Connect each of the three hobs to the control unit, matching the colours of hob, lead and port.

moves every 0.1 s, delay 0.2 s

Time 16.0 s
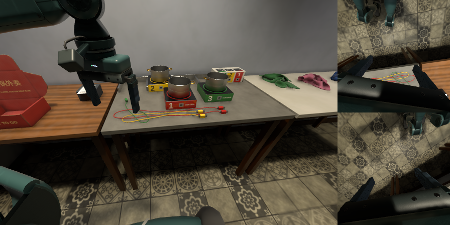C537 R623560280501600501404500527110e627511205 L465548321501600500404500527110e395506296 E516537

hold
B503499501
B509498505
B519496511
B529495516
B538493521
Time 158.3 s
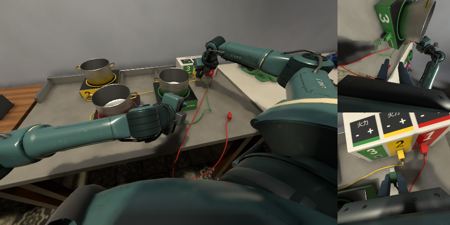C546 R543595419491588547598500519018e589543330 L513579334546552572528415544026e416554274 E469546

R492516506
R498511503
hold
hold
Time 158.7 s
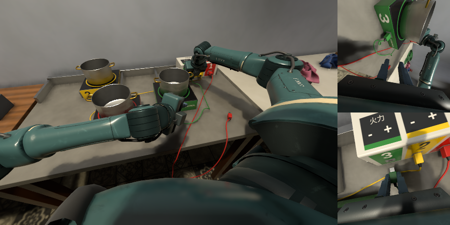C546 R534601423491588547598500519018e580546335 L513579334546552572528415544026e416554274 E469546

hold
hold
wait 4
R500500505500499500500
R500500509
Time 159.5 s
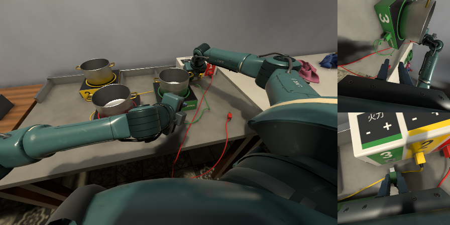C546 R534603424491588547598500519018e579547335 L513579334546552572528415544026e416554274 E469546

R499501510500499500500
R498500508
R498500506
R499500506
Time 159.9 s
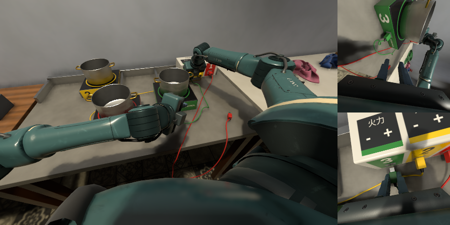C546 R533603427490588547598500521018e576547336 L513579334546552572528415544026e416554274 E469546

R499500506
R499500506
hold
R500500503
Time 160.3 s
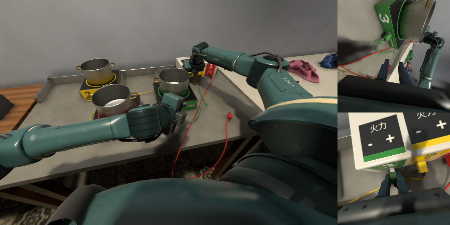C546 R533603429490588547598500521018e573547338 L513579334546552572528415544026e416554274 E469546

R500500502501500500500
hold
hold
R500500504
R500500506
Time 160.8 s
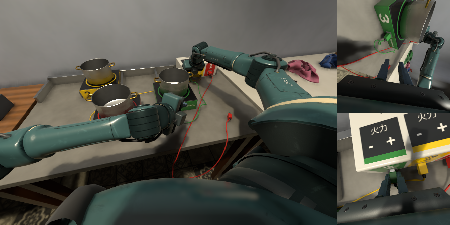C546 R532603430490588547598500521018e572547338 L513579334546552572528415544026e416554274 E469546

R499500508
R499500510
R499500511
R499500511
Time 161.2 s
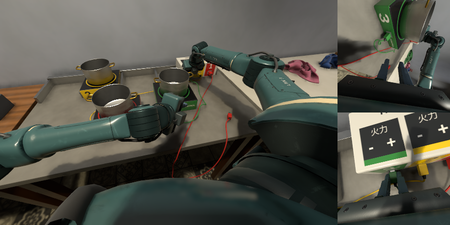C546 R532603431490588546598500521018e571548339 L513579334546552572528415544026e416554274 E469546

hold
hold
hold
R500499506
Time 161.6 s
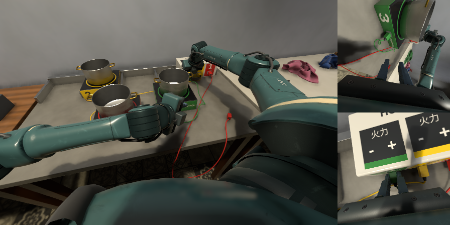C545 R532603432490589545598500522018e568548340 L513579334546552572528415544026e416554275 E469546

R501499503
R501499501
R501499500
hold
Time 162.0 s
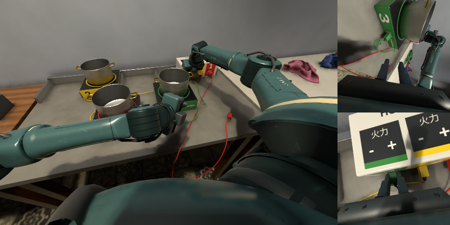C546 R532603431490588546598500522018e570548339 L513579334546552572528415544026e416554274 E469546

hold
R500499500500500500516
R500499501
hold
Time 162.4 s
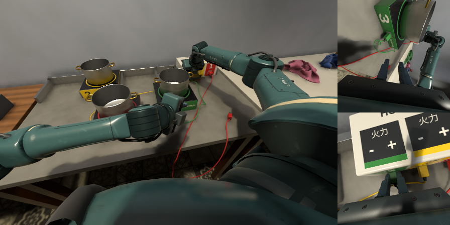C546 R532603431490588547598500521018e571548338 L513579334546552572528415544026e416554274 E469546

R500499500
R501491496
R502481491500501500511
R503468486499502501500
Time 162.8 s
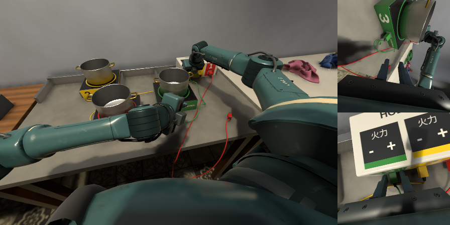C546 R532602432490588547598500521034e570547339 L513579334546552572528415544026e416554274 E469546

R505460481497502501500
R511464471494505501500
R518475460491507502500
R524489453490509502500
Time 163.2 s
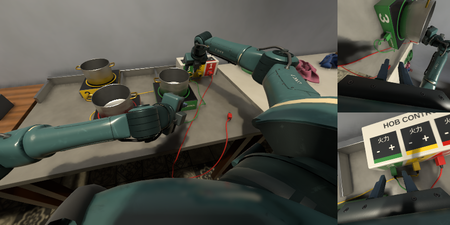C546 R534590426490588546598501519045e577543336 L513579334546552572528415544026e416554274 E469546

R527500448489510502500
R528507446487511501500
R529509446487511501500
R529509446487511501500
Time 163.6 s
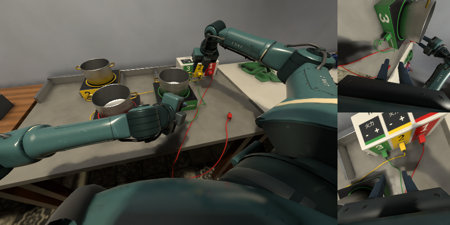C546 R543584407493593535600505507045e592540328 L513579334546552572528415544026e416554274 E469546

R529510445487512500500
R528510445487512499500
R528509446488511499500
R528509447489510499500
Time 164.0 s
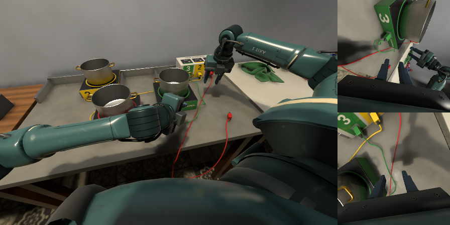C546 R555587384496598519599506489045e605539317 L513579334546552572528415544026e415554274 E469546

R527508449490509499500
R524507456492507499500e519498467
R520506463495505500500e515499470
R514505474e510500477
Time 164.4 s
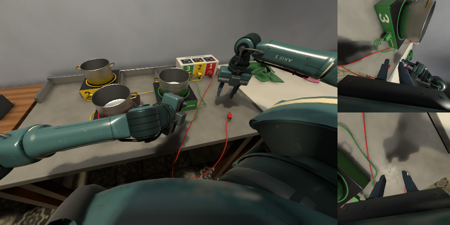C546 R566591362499600505597502474045e615537303 L513579334546552572528415544026e416554274 E469546

R509503484
R504502492
hold
hold
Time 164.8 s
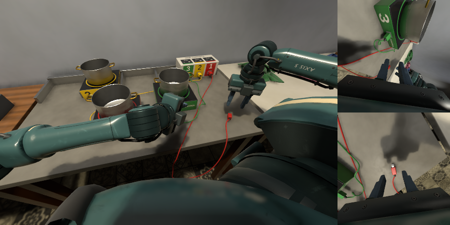C546 R572593350499600501595501470045e620537292 L513579334546552572528415544026e416554274 E469546

hold
R501508506500501499481
R502517512500502499500
R502527514499502500500
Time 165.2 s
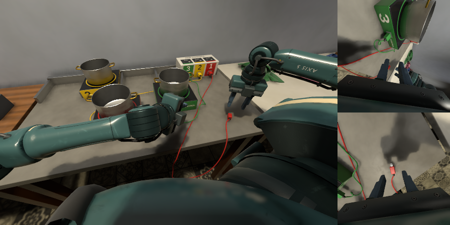C546 R573593350500600501595501470045e620537291 L513580334546552572528415544026e416554274 E469546

R501532513500502500500
R501527508
R500519503500501500474
R500509500
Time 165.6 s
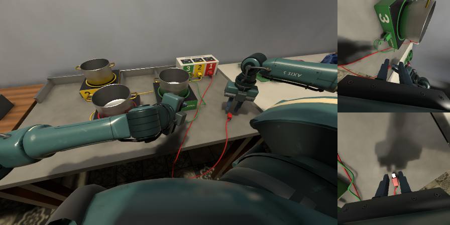C546 R573605355500600500594500467026e618537296 L513580334546552572528415544026e416554274 E469546

R500503500
hold
R500498500 L500500498500500501508
R500490500 L497501492502503506500
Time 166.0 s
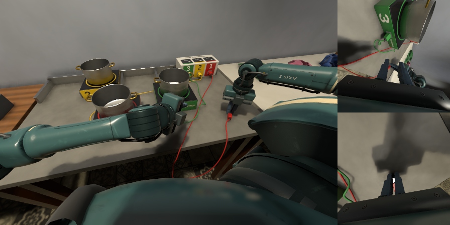C546 R573608356500600500594500466007e617537298 L513579334546552572528415544026e416554274 E469546

R498480498500499501500 L494501484504507513500e494480501
R491473492500498504500 L491502476507511522500e493468502
R484471485500497507500 L490503471509515528500e498460503
R474475477499496511500 L489504471509517530500e501457502
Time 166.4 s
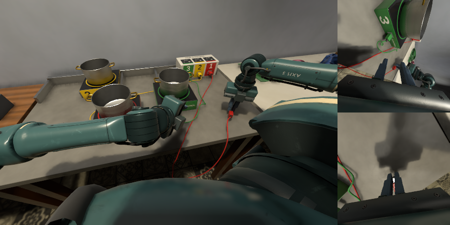C546 R573603355499600500594501467007e618537296 L511580329544555571542418538034e414551274 E469546

R466480470499494515500e507501482 L489505471508517529500
R461486467499492519500e507505480 L491506474505513522500
R459491466500491523500 L494509479503509515500
R456492468501490525500 L499510491
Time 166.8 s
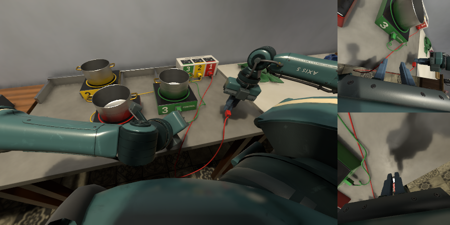C546 R561593345482598499595517474007e620536290 L507582317536563569579440514034e414534275 E469546

R455493471502490525500 L503511501500502502500
R452495475502490526500 L503508503
R450496480503491527500e500508496 L501503502500500500500
R448498487504493525500e498510507
